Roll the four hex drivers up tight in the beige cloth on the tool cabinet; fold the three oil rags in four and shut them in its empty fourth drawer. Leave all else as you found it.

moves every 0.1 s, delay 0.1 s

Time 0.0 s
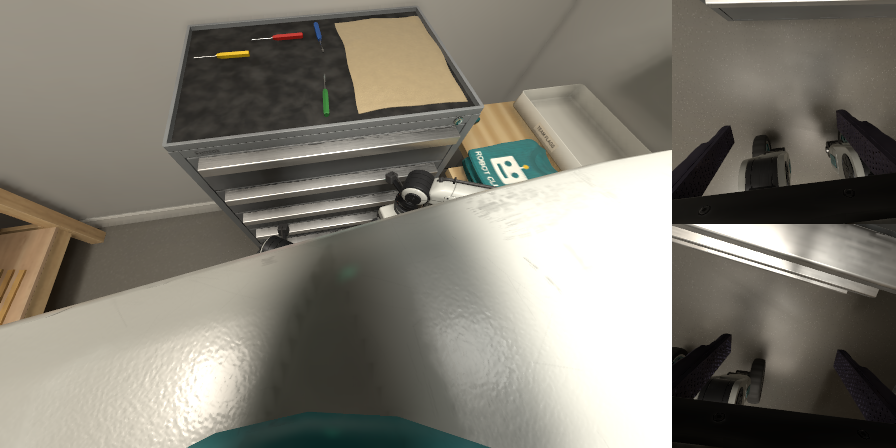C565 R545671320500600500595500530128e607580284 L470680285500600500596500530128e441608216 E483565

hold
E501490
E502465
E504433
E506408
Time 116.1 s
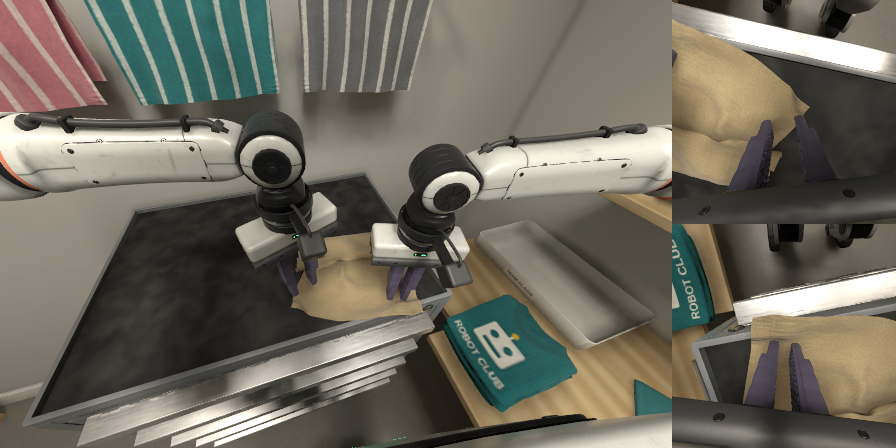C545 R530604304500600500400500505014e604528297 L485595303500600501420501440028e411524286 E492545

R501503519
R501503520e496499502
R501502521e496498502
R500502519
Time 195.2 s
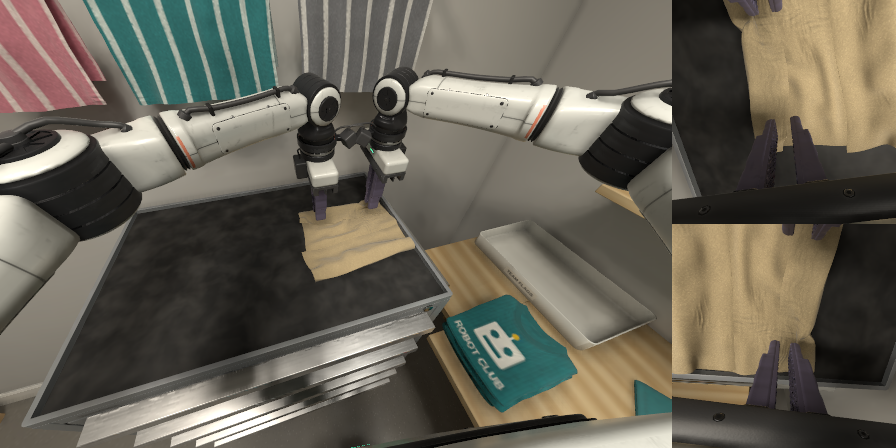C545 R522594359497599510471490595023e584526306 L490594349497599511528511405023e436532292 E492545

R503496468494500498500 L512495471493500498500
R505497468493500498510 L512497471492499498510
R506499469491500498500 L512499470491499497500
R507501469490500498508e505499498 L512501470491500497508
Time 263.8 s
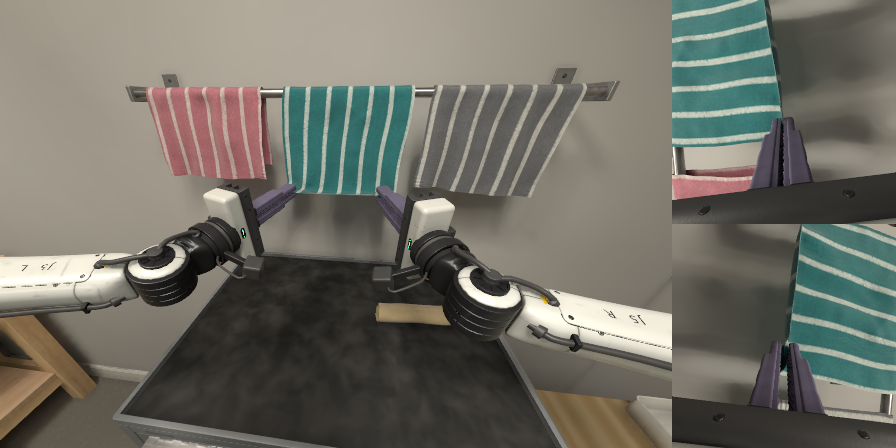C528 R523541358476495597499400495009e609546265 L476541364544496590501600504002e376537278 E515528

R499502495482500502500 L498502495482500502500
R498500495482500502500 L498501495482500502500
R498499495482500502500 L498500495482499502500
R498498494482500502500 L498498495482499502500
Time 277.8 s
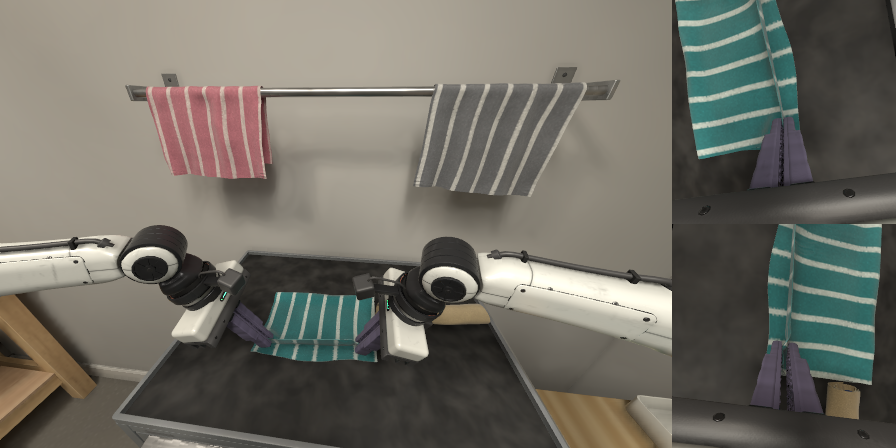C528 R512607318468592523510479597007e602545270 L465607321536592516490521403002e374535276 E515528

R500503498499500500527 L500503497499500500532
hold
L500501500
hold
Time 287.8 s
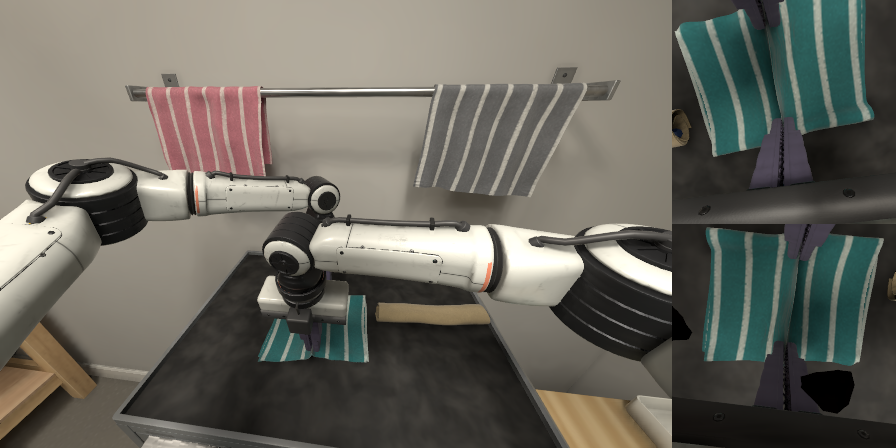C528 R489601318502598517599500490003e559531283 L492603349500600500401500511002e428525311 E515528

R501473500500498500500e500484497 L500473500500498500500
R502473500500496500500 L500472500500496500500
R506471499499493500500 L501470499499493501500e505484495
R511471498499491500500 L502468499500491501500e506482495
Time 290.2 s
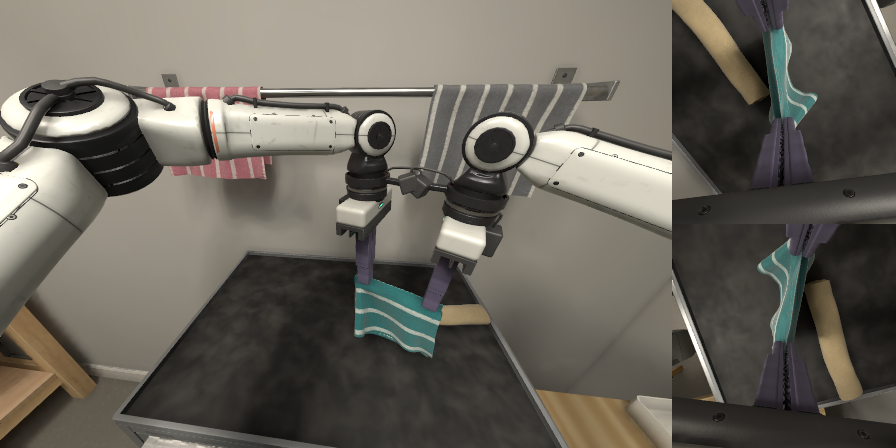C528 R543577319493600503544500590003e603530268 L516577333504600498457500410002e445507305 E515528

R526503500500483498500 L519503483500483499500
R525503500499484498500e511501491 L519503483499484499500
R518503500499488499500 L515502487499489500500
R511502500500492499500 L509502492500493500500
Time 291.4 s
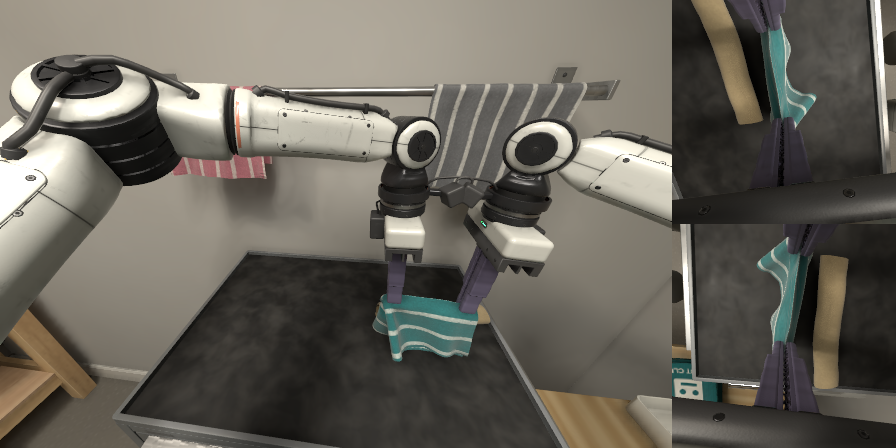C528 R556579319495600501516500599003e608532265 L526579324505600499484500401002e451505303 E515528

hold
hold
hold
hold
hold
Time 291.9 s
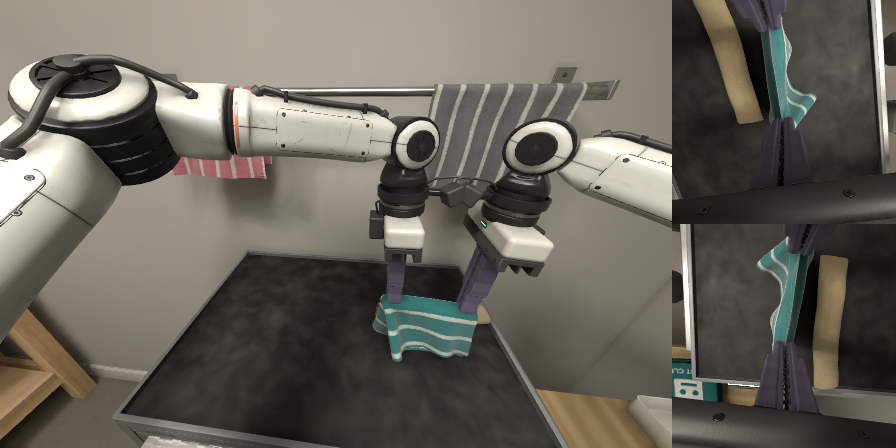C528 R556579319495600501516500599003e608532265 L526579324505600499484500401002e451505303 E515528

hold
R501500501502499500500 L501500501502500500500
R501500502505499500500 L501500501505500499500
R502500502510499499500 L502500501510499499500
R503500501513498498500 L502500501513498498500e497482489
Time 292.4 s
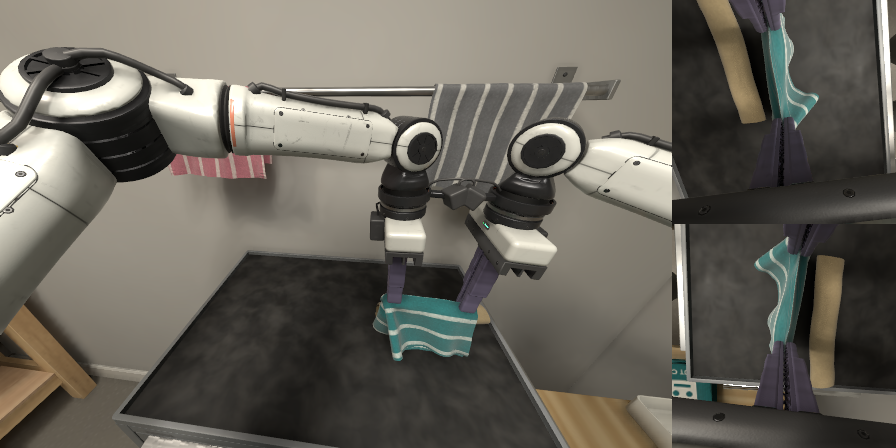C528 R557579320496600509515492598003e610532262 L527579324506600507485508401002e450502302 E515528

R503499500515498498500 L502499499515498498500
R503499500515498498500 L502499498516498498500
R502500499515498498500 L502499497516498498500
R502500498515499498500 L501499496514498498500
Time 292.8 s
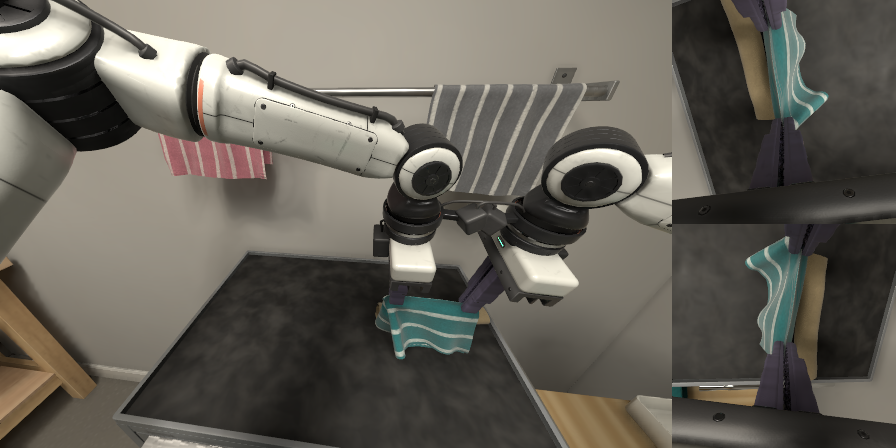C528 R558579320498595532512469594003e617534255 L527579324509595530489531406002e450494295 E515528

R501500496512499498500 L501500493511499498500
R501502493507499499500 L501502490508499499500
R500507488503499500500 L500507487e508492490
R500511483 L500512483
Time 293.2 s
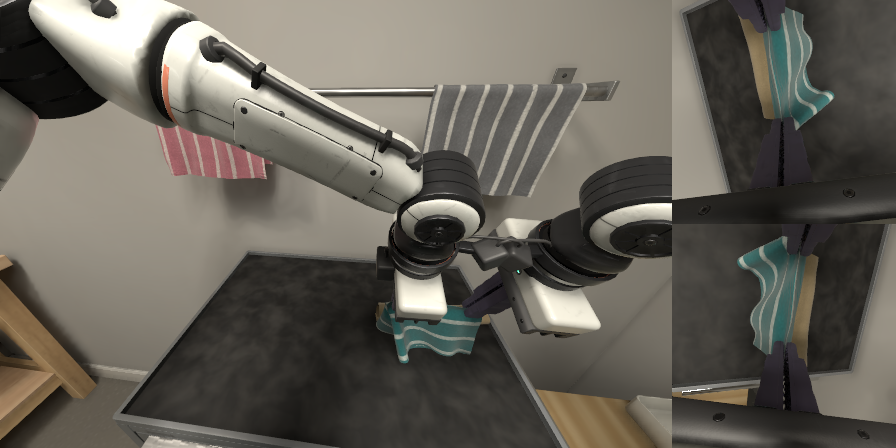C528 R558580316499590544510457590003e622536249 L528580320510590542491543410002e453489290 E515528

R500514480499500500500 L500514480
R500516479498500500500e505502491 L499515479498500500500
R499516479496500500500 L499515479496501501500
R499514479494500500500 L499515480494501501500
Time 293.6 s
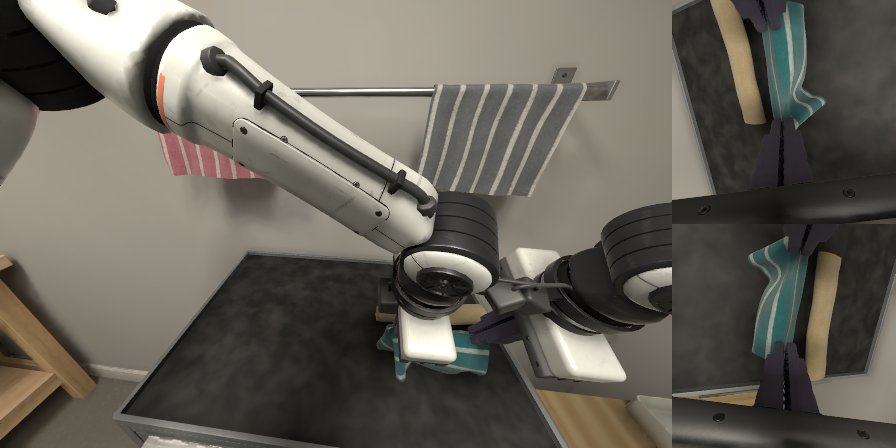C528 R558587308499591541510459591003e624537246 L528586311509591540490540409002e456489290 E515528

R499514479493500501500 L499515480493500501500
R498515479492500501500 L498514479492500501500
R497514479491500501500 L497514478491500501500e501505505
R497513479491500501500 L497513479491500501500
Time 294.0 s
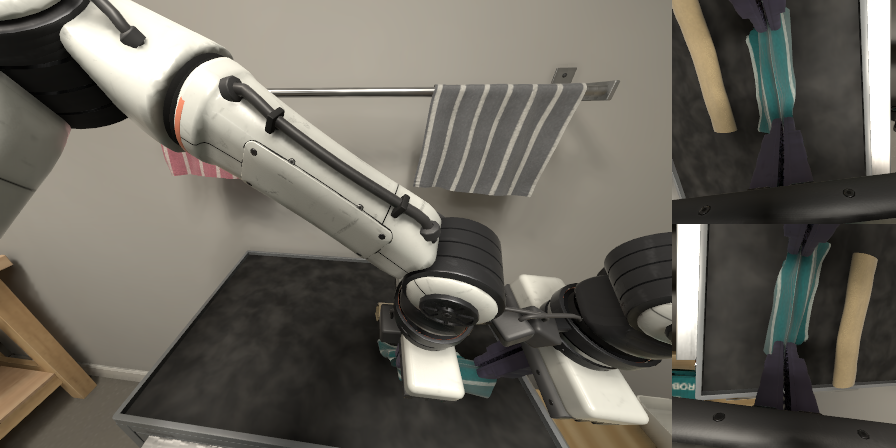C528 R557592299498595532510468594003e625539244 L527592303508595530490531406002e456491292 E515528

R497513480491500501500 L497513480492500501500
R498513480492500501500 L497512480492500501500
R498512480492500501500 L498511480491500501500
R498510480491500501500 L498510480491500501500
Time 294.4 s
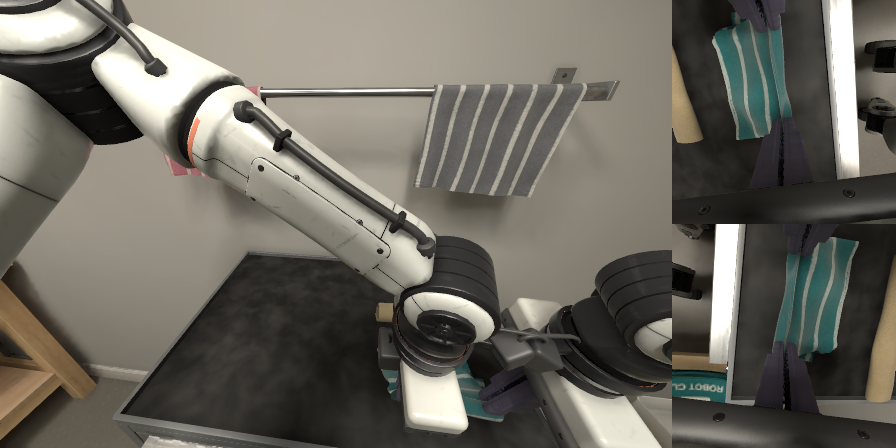C528 R556598289496598519511482598003e626541244 L526598292507598516489517402002e457495295 E515528

R497510481491500501500 L498509481491500501500
R497509481491500501500 L498509481491500501500
R498508481491500501500 L498509482491500501500e500508506
R498508482491500501500 L497508482492499501500e500507505
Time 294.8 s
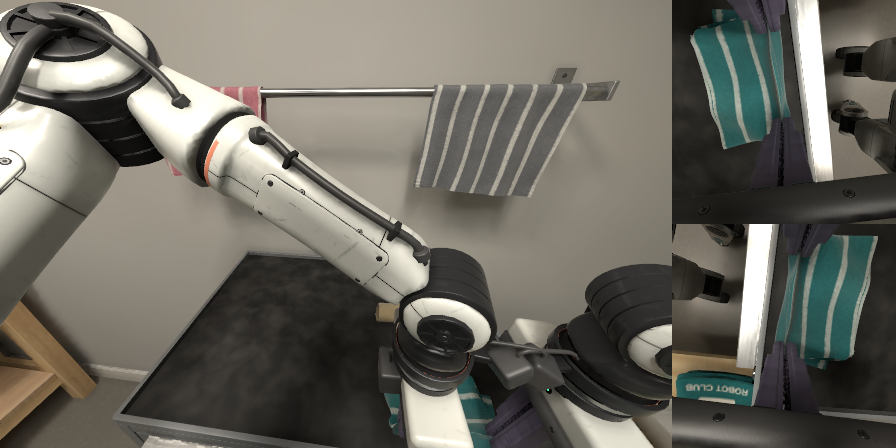C528 R555602281495600505511496599003e626543244 L525602284505600503489504401002e457499298 E515528

R498508482491500501500 L498507482492500501500e500510507
R498506483492500501500 L498506483492500501500
R498504488494500500500 L499505487493500500500
R499503492496500500500 L499503492496500500500
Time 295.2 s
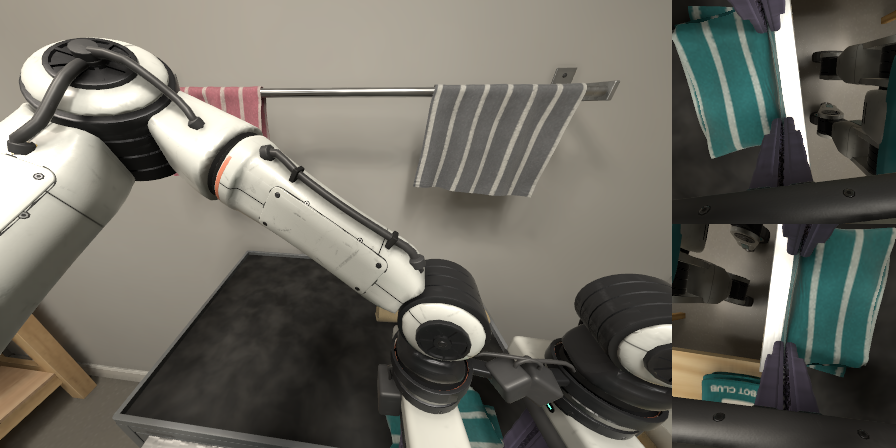C528 R554605274494600495511506599003e625544244 L524605277504600493490493401002e457503301 E515528

R500502496
R501501499499500500500 L500501499
R500500500
L500500500499500500500
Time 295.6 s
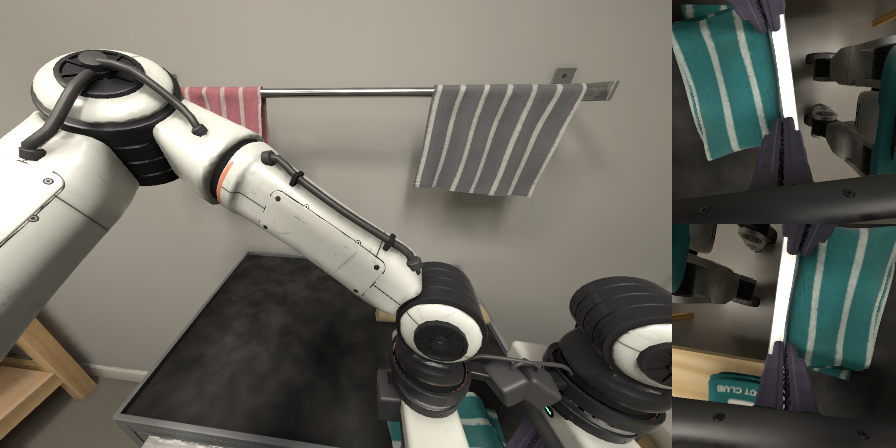C528 R554606273494599492511509599003e625545245 L524605276504599491489491401002e457504302 E515528

hold
hold
R501500499500500500533 L500500500501500500534
R501499499 L500500499
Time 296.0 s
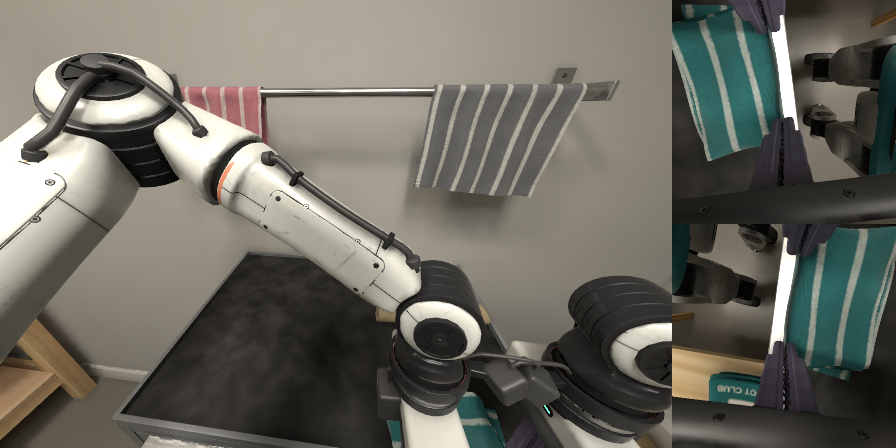C528 R554606273494599492511509599003e625545245 L524605276504599490489491401002e457504302 E515528

R500499499
hold
hold
L500499500
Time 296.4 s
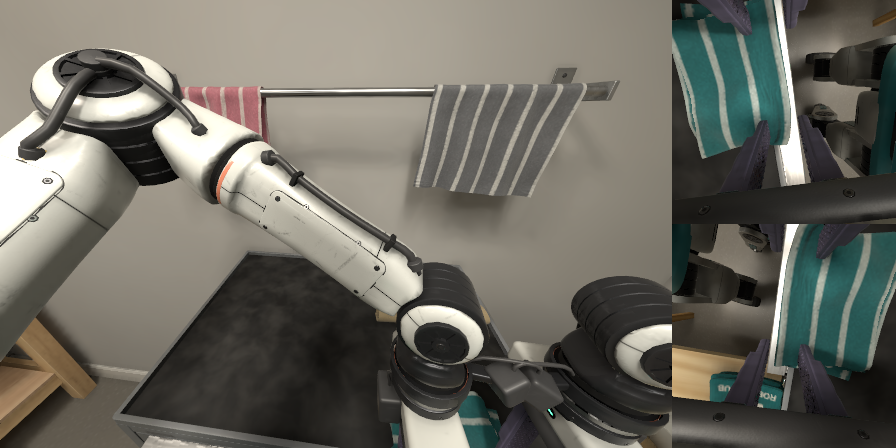C528 R554605273494599492511509599036e625545245 L524605276504599491489491401036e457504302 E515528

R500497500501500500500 L500497500
R500493500 L500493501
R500487501502500500500 L500487501502500500500
R500483502503500500500 L500483501
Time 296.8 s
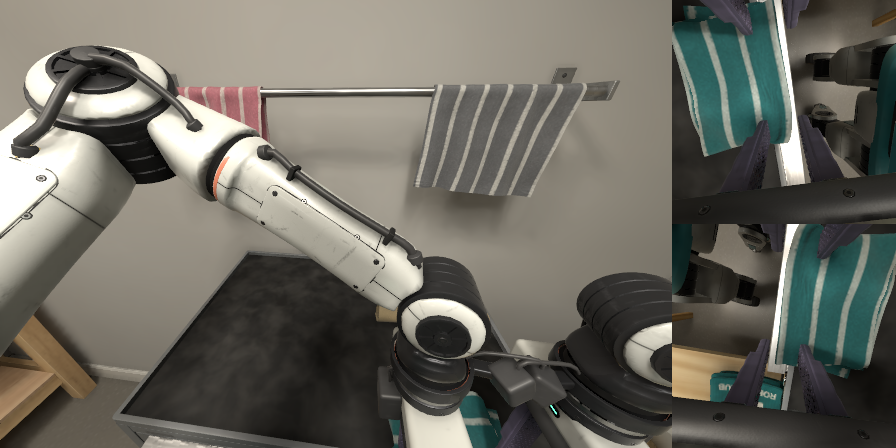C528 R554602273494600493511507599036e625543244 L524602276505600492489492401036e456503301 E515528

R500485501e500489499 L500485501502500500500
R500491500 L500490501
R500496501500500500500
hold
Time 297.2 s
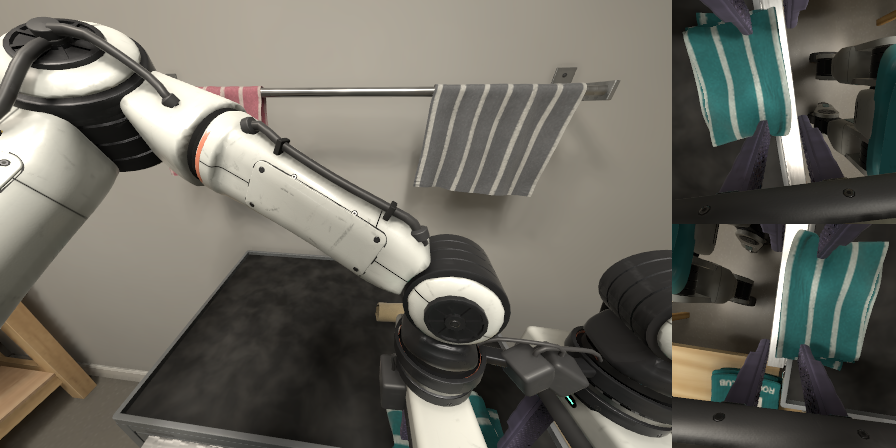C528 R554597273494600495511505599036e626540244 L524597276505600494489494401036e454500300 E515528

hold
hold
R503497506503500500503 L502497507503500499503e501494496
R507494514506500500504 L505494516506500499504e501490493
R513489527511500499500 L508489528511500498500e501487490
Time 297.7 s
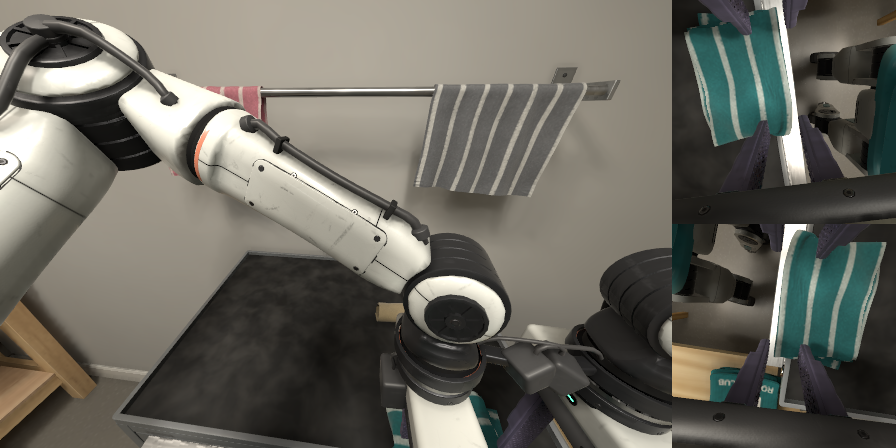C528 R555597275494600498511502599036e626540243 L525596278505600497489497401036e455498298 E515528

R517485539516500499503 L511485539516500497500e501485487
R518483542519499499500 L512484542518500496500e502484486
R518484539519499499500 L511484540518500496500e503484485
R517485536519500499500 L510486537519501496500
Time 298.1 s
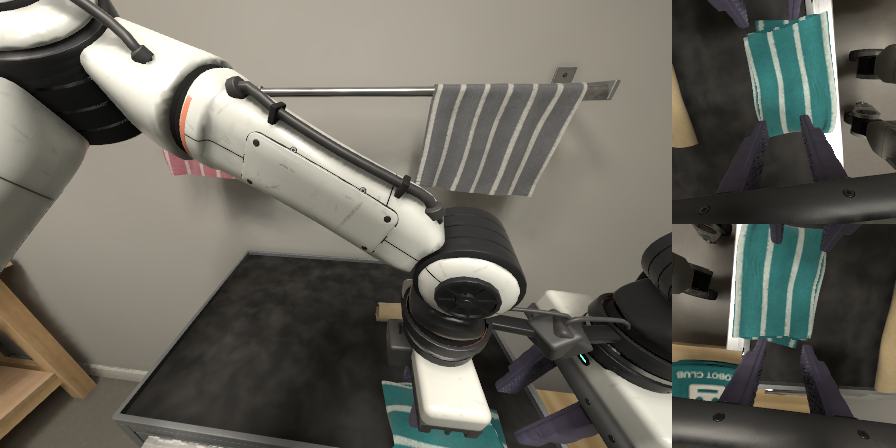C528 R561591289495598518510482598042e628539238 L529591293509598516490517402040e455493294 E515528

R515487533519500499500 L509487534519501497503
R514488531519499499500 L508488532518501497500
R514488530519499499500 L508489531518501497500e511488482
R514489529519499499500 L508490530519501497500
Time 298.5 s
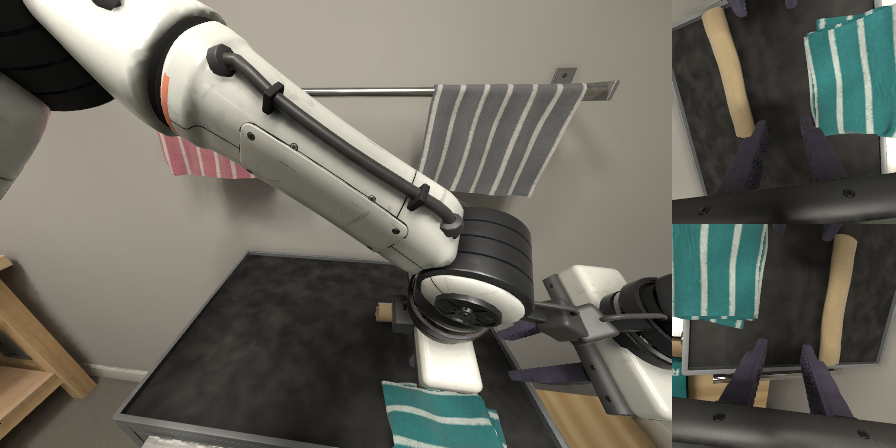C528 R569584306496587548509452587042e632541229 L533585310515588545490547412040e459486286 E515528

R514490527519499499503 L508489528519501497500
R513490526518499499500 L507490526518501496500
R512489525518499499500 L506490526518501496500
R511489525519499499500 L506490525518501497500e516504497
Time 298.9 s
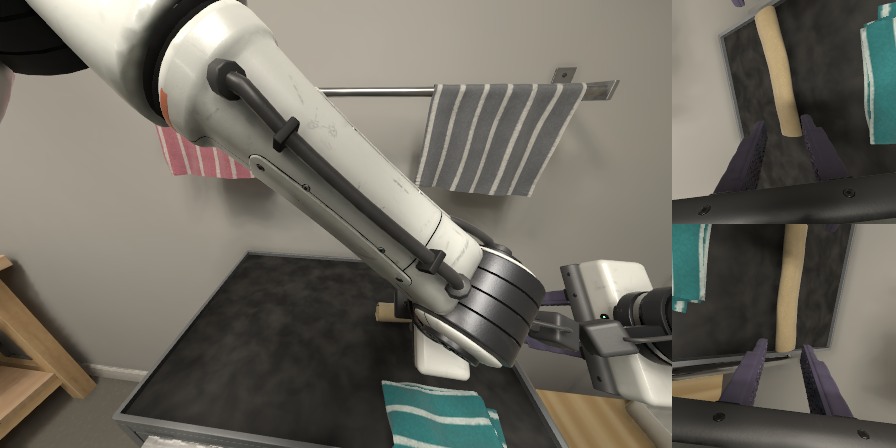C528 R575580318496571571507430571045e634544221 L536580322520571568492570429043e466484279 E515528

R512490523519499499500 L506489523518501497503e513512509
R511490522519499499500 L506489522519501497500e510518516
R510489521519499498500 L506489522519501497500e510521518
R510487519519499498500 L506488521518501497500e509522519
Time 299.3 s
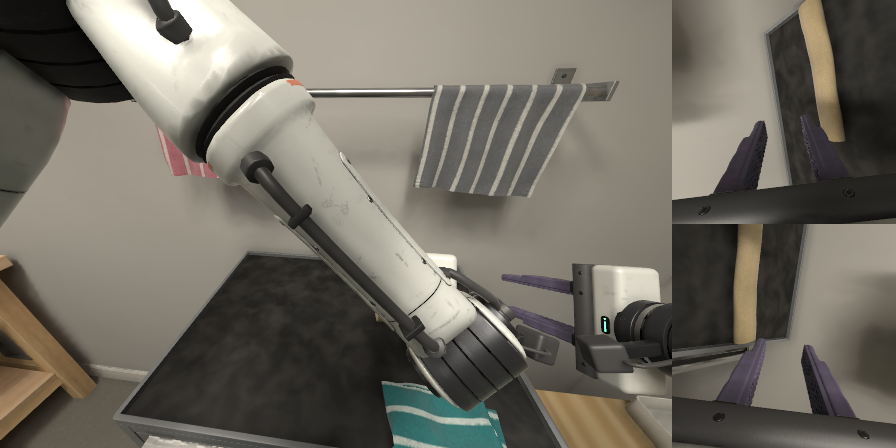C528 R579575328495548588504412548045e635548215 L539575332523549584494587451043e471491285 E515528

R510486518519499499500 L505487519518501497500e508523519
R509487517518499499500 L505487518519501497500e508525518
R508486517518500498500 L505486517519501497500e508527517
R507485516519500498500 L504486517519500498500e507527516
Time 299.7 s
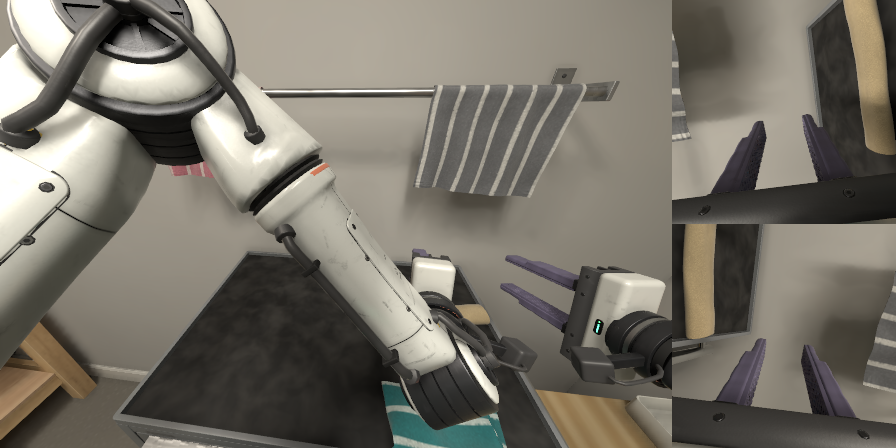C528 R583570336495522597502403523045e635553212 L541570341526523594498597477046e474502293 E515528

R507485515519499497500 L504485516519500498500e506527515
R508485514519500497500 L504485514518501498500e504528514
R507484513519500498503 L504485514518501498500e502528514
R506484512519500498500 L503485514519500498500e502528513
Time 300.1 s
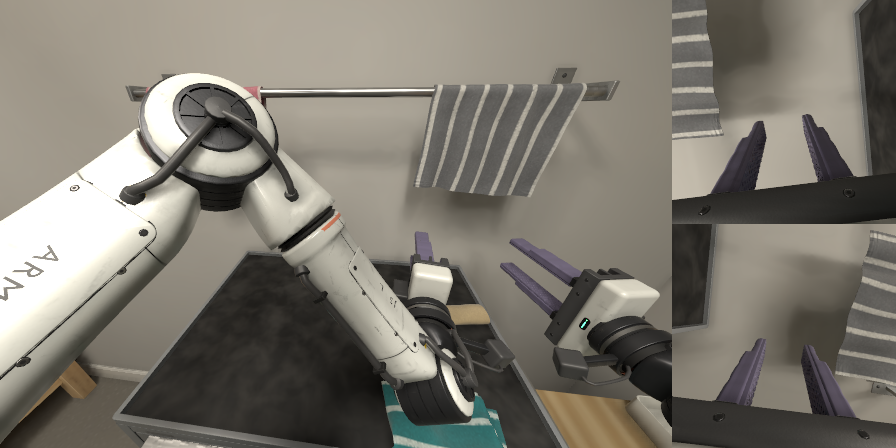C528 R586563342495495600499400495045e633560215 L543563348527495596500600505046e476513299 E515528

R505484511519500497500 L503485512519500498500e502528511
R505485510519500497500 L504485511519501498500e500527510
R505484509519499498500 L504484510518501498500e497527510
R504484508519499498500e491516517 L503484509518500498500e497526509
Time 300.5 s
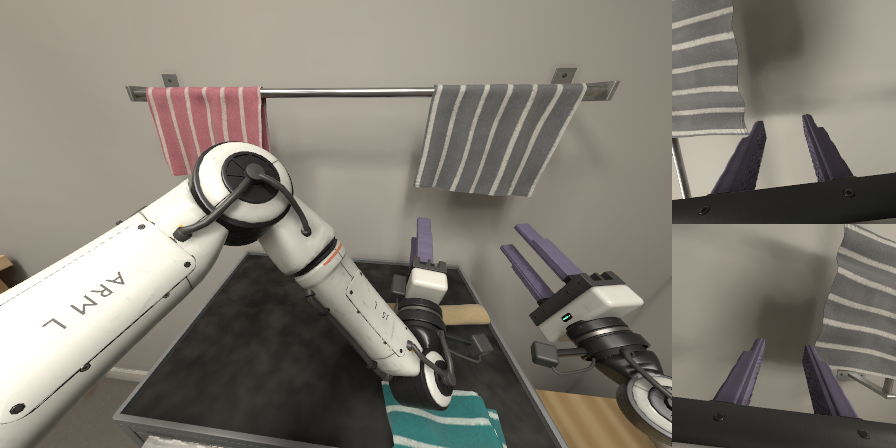C528 R589558347494471595496405470048e631568218 L544557352527470592503595530046e476523303 E515528

R504484507519500498500 L502484509519500498500e498526507
R503484506519500498500 L502484508519501498500e497525506
R502486505517499497500 L502485506517501498500e494524506
R502489503513500498500 L502488503513501499500e496518504
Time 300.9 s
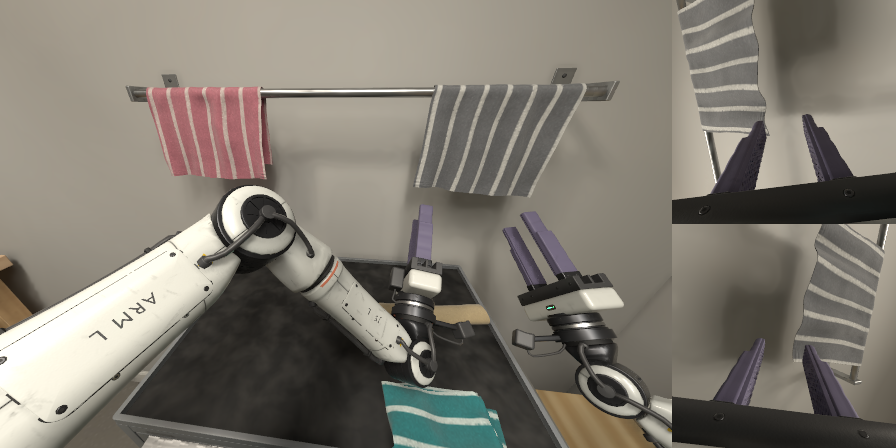C528 R591550350492442581494419442048e625576229 L545549357525443578506581558046e474537307 E515528

R501493501508500499500 L501493501508500500500e498510502
R500497500504500500500 L500497501504500500500
hold
hold
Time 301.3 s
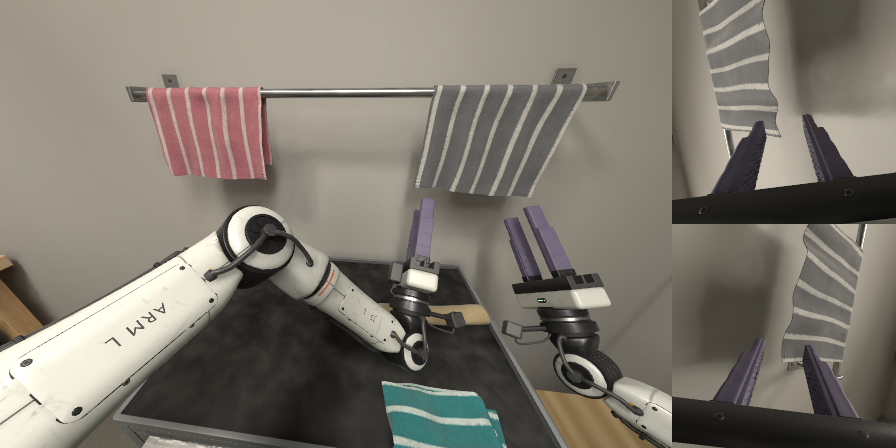C528 R591548351490434574493426433048e623577232 L545547358525434571507574567046e474540307 E515528

hold
R501499502501500500500 L500498501
R501497505502500499500 L501495503502500500500e495503502
R501493509503500499500 L501491505504500499500e493506503
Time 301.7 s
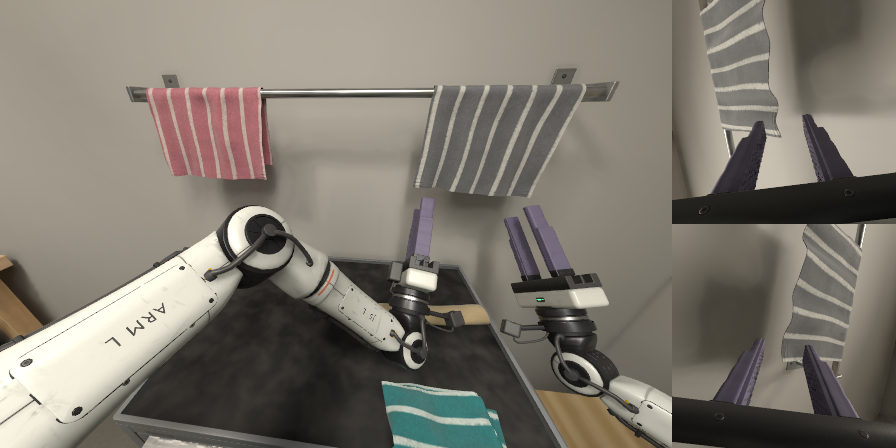C528 R591547352490433573492427432048e623577233 L546546358525433570507574567046e473540308 E515528

R502490512504500500500 L501488506505500499500e494507503
R502488511506500500500 L502484506506500499500e494507503
R501488510507500499497 L502485505507500499500e494509503
R500485508508500499500e494501510 L502484504509500499500e497509501
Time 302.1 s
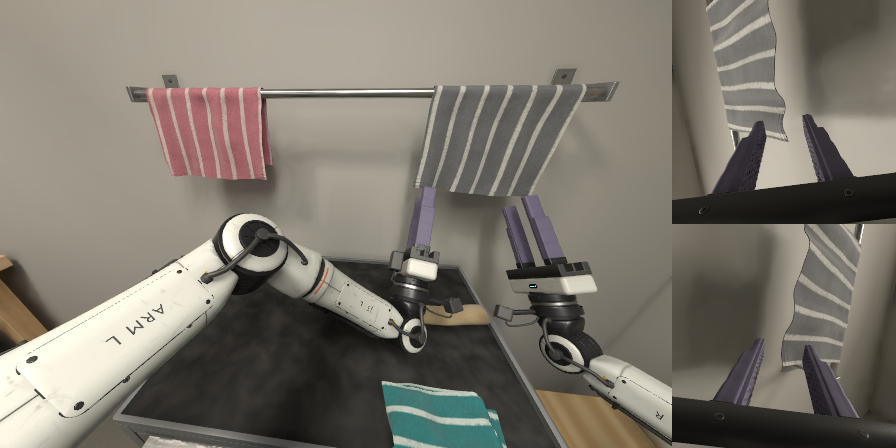C528 R592542357489427567492433426048e619577240 L546540361524427564508567574046e471544309 E515528

R499485506510500499500e488501519 L502485502510500499500e499510500
R499488504508500499500 L502489501508501500500e500507500
R499492502505500499500 L501494501505500500500e499507500
L501498500502500500500
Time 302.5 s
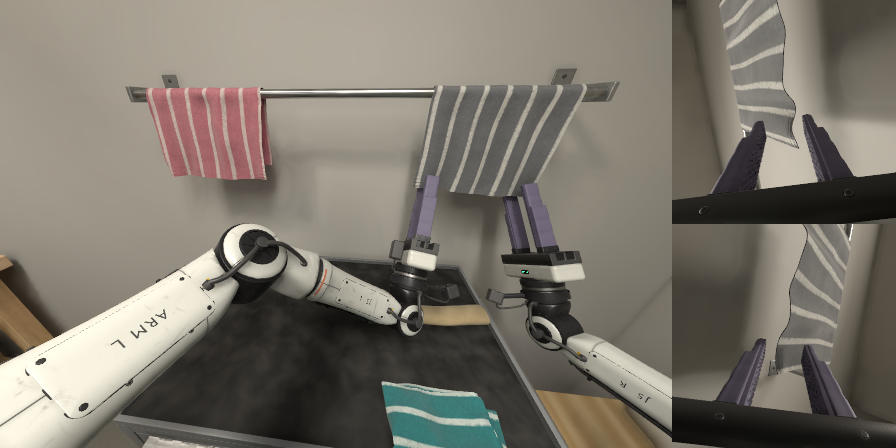C528 R592538359488420559491441419045e616577246 L547535361523420556509559581046e471547309 E515528

L501499500
hold
R500500500500500500493 L499500500500500500493
R500500500
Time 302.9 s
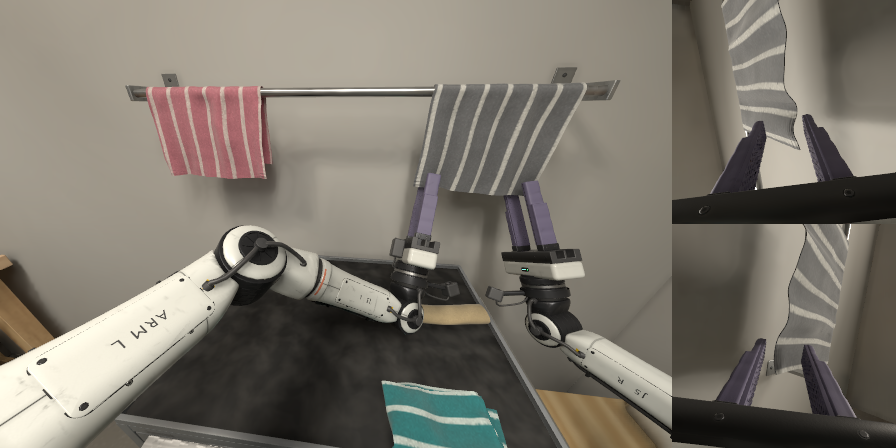C528 R592537359488420558491442419045e615577247 L547534361523420555509558581046e470548309 E515528

L500500500
hold
hold
R500500500500500500494 L500500500500500500493
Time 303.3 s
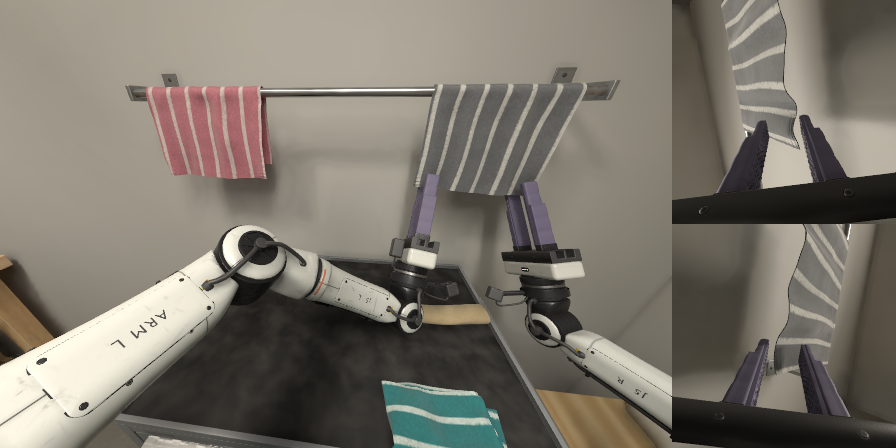C528 R592537359488420558491442419038e615577247 L547534361523420555509558581039e470548309 E515528

hold
hold
R500500500500500500493 L500500500500500500493
hold
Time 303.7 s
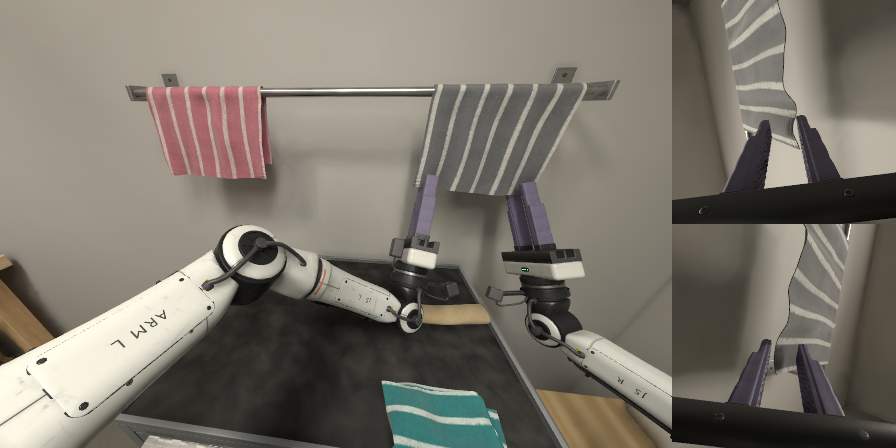C528 R592537359488420558491442419025e615577247 L547534361523420555509558581025e470548309 E515528

R500500500500500500493 L500500500500500500493
hold
R500500500500500500493 L500500500500500500493
hold
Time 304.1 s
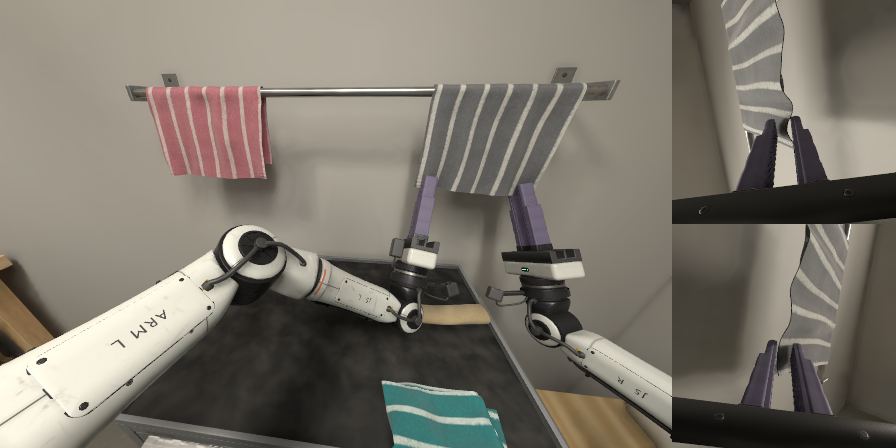C528 R592537359488420558491442419011e615577247 L547534361523420555509558581011e470548309 E515528

R500500500500500500496 L500500500500500500496
hold
R500500500500500500497 L500500500500500500497
hold
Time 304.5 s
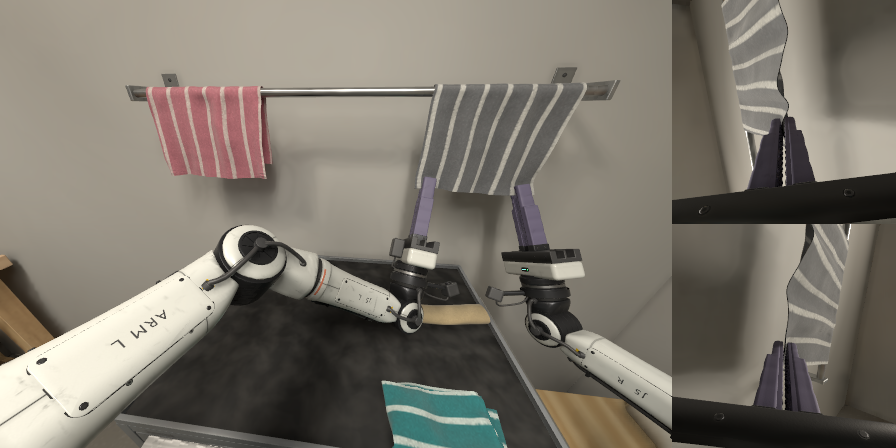C528 R592537359488420558491442419002e615577247 L547534361523420555509558581002e470548309 E515528

hold
hold
hold
R500500500500500500504 L500500500500500500504
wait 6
R500500499498501501500 L500502500498500500500
R500501498495501501500 L500503499494500501500e493499503
R501502496489500502500 L499505499489500501500e485498505
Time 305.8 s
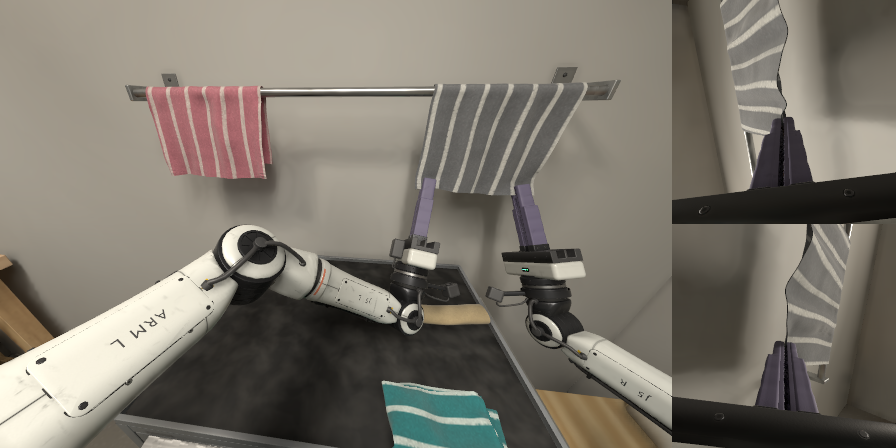C528 R592537358489422561491439421002e616577245 L547535361524422558508561579002e469548309 E515528

R501503495484500502500 L498507498485500502500e485495506
R499504494482500502500 L498508498483500502500e483494506
R499504494482500502500 L498506498482500502500e486492505
R499503495483500502500 L497506498482500502500e488490504
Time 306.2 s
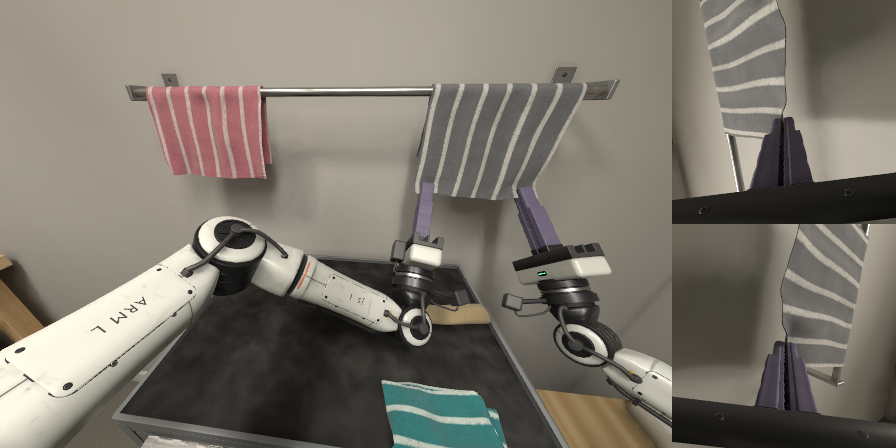C528 R592538356492437577493423437002e623575235 L546537361525437574507577563002e463545311 E515528

R498504495483500502500e507490488 L497506497483500502500e489490503
R498505496482500502500e512485482 L496506498483500502500
R498504496482500502500 L497505498482500502500
R498502496482500502500 L496502497482500501500
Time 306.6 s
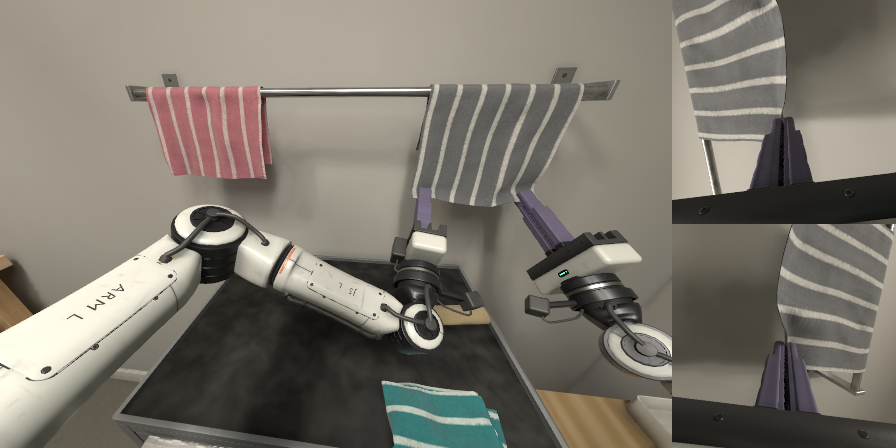C528 R591540354494462592495408462002e630566225 L545541359527463589504593537002e457541313 E515528

R498503497482500503500 L496502497482500502500
R498503498482500503500 L495502497482500502500
R498503497481500502500 L495502497483500502500
R498502496481500502500 L495500496483500502500e493489500
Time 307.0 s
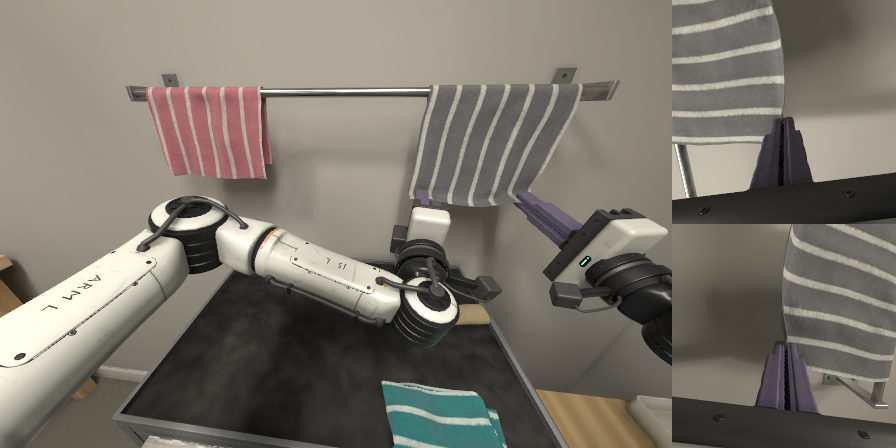C528 R590541353494484599498401484002e633557222 L543541358528486595502599514002e453539313 E515528

R497502496482500503500 L494500496482500502500e495487499
R497502495482500503500 L494500496482500502500e493484499
R497501495481500502500 L494499495482500502500e496485498
R496499495481500502500 L493498494482499502500e495489499
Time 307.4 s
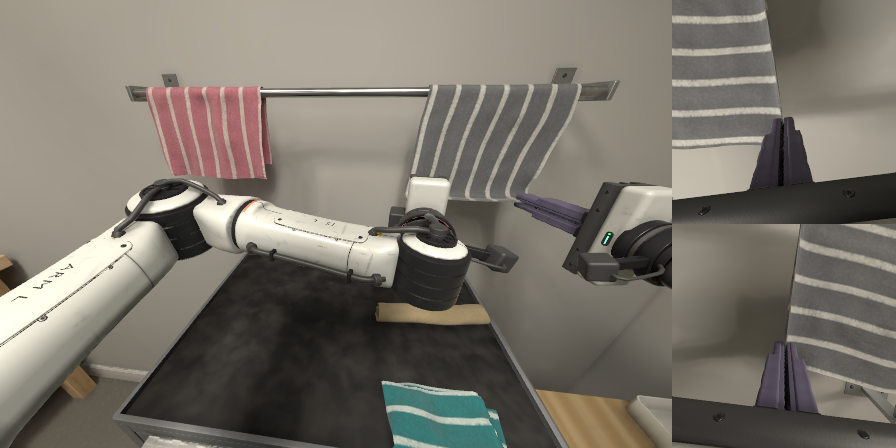C528 R589541350494511599502401511002e634545221 L541541356528512595499599487002e450533313 E515528

R495497494481500503500 L493497495482499502500e495490499
R494496494481500503500 L493496495482500502500
R493496493482500502500e493476514 L492495493482500502500
R492494491482500502500 L491494492482500502500
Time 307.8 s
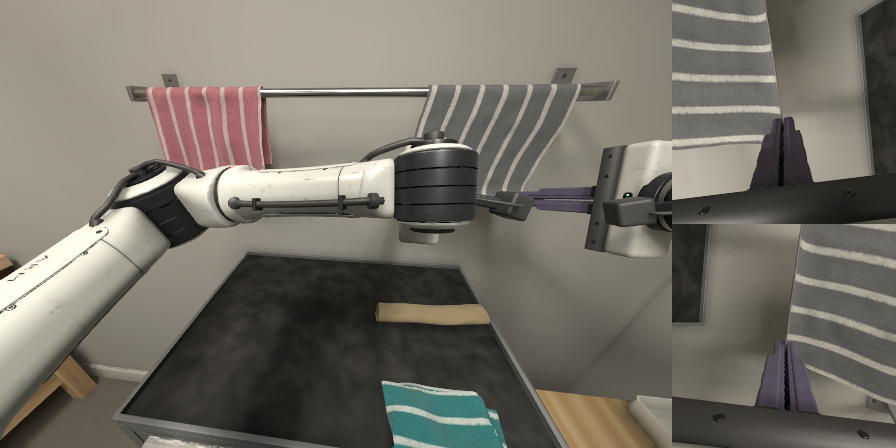C528 R586539347493541591505409541002e632532227 L537539353527542587496591458002e448527312 E515528

R492493489482500503500 L490493491483499502500
R490492487483500503500 L488491488484499502500
R488490484484500502500 L487490483484500502500
R485488478485500501500 L484488478485500502500e494479494
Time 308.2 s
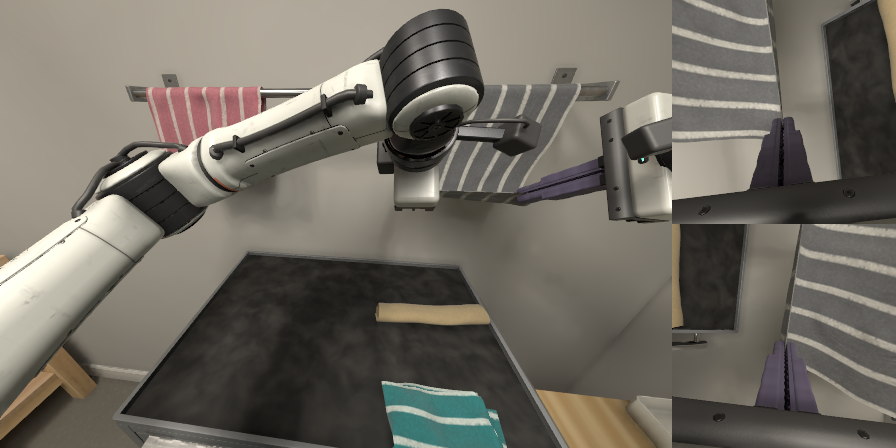C528 R581535342491562578508423563002e627523233 L533535347526563573493577436002e448523311 E515528

R482487473485500501500 L481487474485500502500e488471491
R480486471485501502500 L479486471485500502500e486467488
R479486471485501502500 L479486470485500502500e485469487
R479487471486500501500 L479487471486500502500e485472486
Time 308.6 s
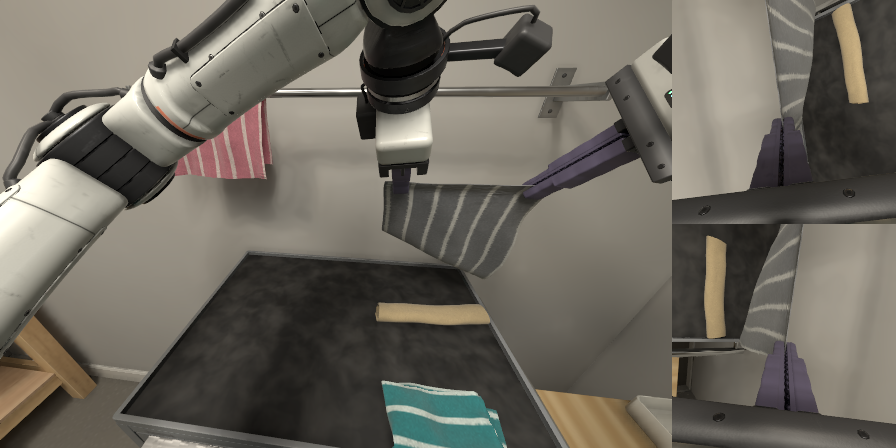C528 R574530331489576564509437577002e624516236 L525530336525576560492563423002e443513308 E515528

R480488472487500501500 L479488472487500502500e484474486
R480488472488500502500 L479488471488499502500e484476485
R479488471489500502500 L479488470489499502500e482476483
R479489469490500501500 L479488470490500501500e481478482
